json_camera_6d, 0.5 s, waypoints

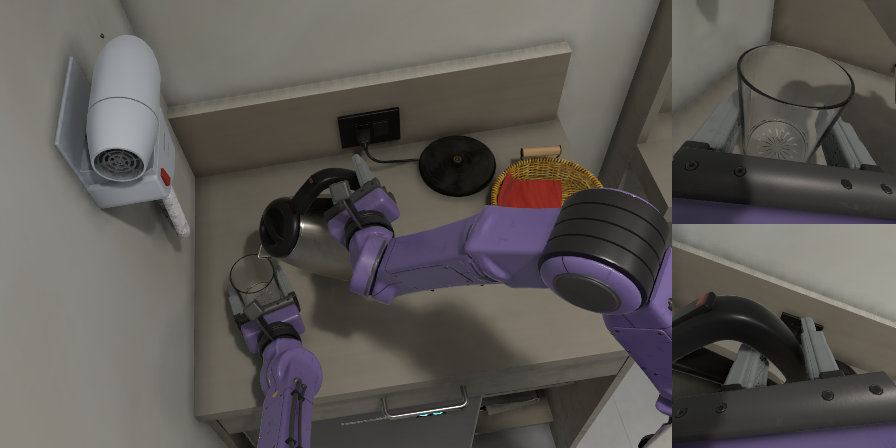R 20 -78 1009, -18 -67 72, 79 -54 -30, 36. L -138 105 1139, -34 -61 72, 92 -36 13, 76. Camera 1023, -11 -56 -82
{"right": {"position": [0.020, -0.078, 1.009], "rotation": [-0.590, -0.512, -0.625, 0.787, -0.539, -0.300], "gripper": 0.036}, "left": {"position": [-0.138, 0.105, 1.139], "rotation": [-0.185, -0.707, -0.683, 0.923, -0.364, 0.126], "gripper": 0.076}}

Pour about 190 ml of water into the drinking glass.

{"right": {"position": [0.020, -0.079, 1.005], "rotation": [-0.576, -0.521, -0.630, 0.796, -0.533, -0.287], "gripper": 0.026}, "left": {"position": [-0.137, 0.105, 1.134], "rotation": [-0.186, -0.706, -0.684, 0.923, -0.364, 0.125], "gripper": 0.070}}
